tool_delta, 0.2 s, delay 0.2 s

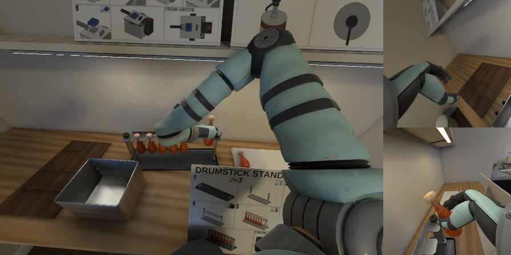R 81 325 392, 24 60 76, 96 -5 -26, 22, tips 12 22 104, 20 53 105, 6 59 105. L -445 180 183, -14 97 21, 92 20 -32, 36, tips 13 -15 104, 20 -64 105, 5 -64 105. Base. Head -27 36. Camera 1468, 1 62 78, 100 -2 0

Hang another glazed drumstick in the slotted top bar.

R431450525496526502485t503518494i499491498m499491497 L500499501500500500501t501500500i500500500m500500500 B500500500
